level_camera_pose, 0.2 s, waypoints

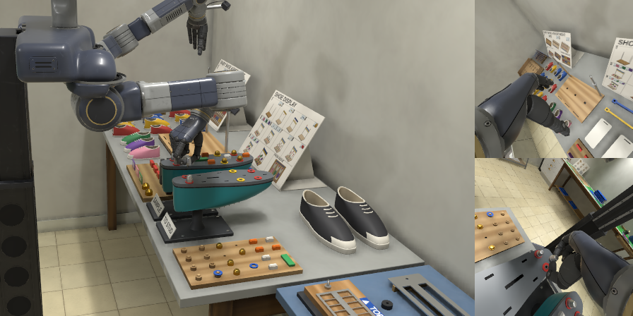R -112 559 1499, -3 100 -5, -65 -6 -76, 5, tips 18 32 106, 18 60 108, 6 45 63, -10 42 56, -22 42 51. L -116 325 2090, 0 100 0, -1 0 -100, 96, tips 15 12 123, 21 -106 124, 4 -106 125, -13 -107 122, -28 -104 102. Base. Camera 753, 2 33 94, 100 -6 0
R472640625497600495435494424005t500500500i500500500m500500500r500500500l500500500 L471581773500600500499500400096t500500500i500500500m500500500r500500500l500500500 B500500500

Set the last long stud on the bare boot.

R470643627497600496439495421000t501509496i501491495r500499501 L471581772500600499498499400096
